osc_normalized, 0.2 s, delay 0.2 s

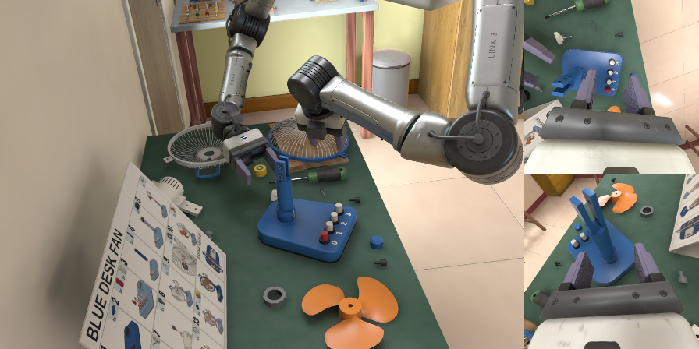R 335 -95 137, 9 93 -36, 99 -11 -2, 66. L 246 38 242, -36 -18 -92, -48 88 1, 46. Base. Camera 898 770 812, -45 -70 -55, -80 59 -9

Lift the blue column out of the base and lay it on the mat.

[-0.011, 0.010, 0.001, 0.004, -0.010, 0.003, -0.41, 0.000, 0.000, 0.000, 0.000, 0.000, 0.000, 0.02, 0.000, 0.000, 0.000]
